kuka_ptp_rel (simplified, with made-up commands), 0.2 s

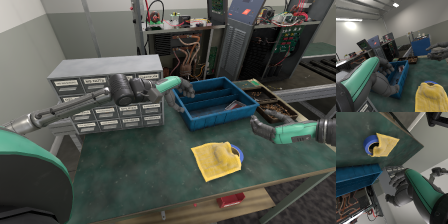R joints 28 21 -13 95 -100 78 8, 548 -66 241, 72 69 -7, -57 53 -62, 29, tips 15 25 124, 21 69 125, 4 69 125, -12 70 122, -28 72 109. L joints 11 67 -16 128 47 -33 44, 480 174 269, 38 -45 -81, -86 16 -49, 43, tips 15 -18 124, 21 -76 125, 4 -76 125, -12 -77 122, -27 -79 109. Torso joints 425. Camera 78 38 581, 68 34 -65, 45 -89 0

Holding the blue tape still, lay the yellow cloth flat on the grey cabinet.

R: PTP_REL {A1 1.32, A2 -0.56, A3 -1.47, A4 -3.19, A5 -0.90, A6 0.77, A7 6.56}
R: GRIP(29.7)
L: PTP_REL {A1 5.10, A2 -1.45, A3 -6.56, A4 -1.56, A5 2.50, A6 -2.21, A7 -7.35}
L: GRIP(43.9)
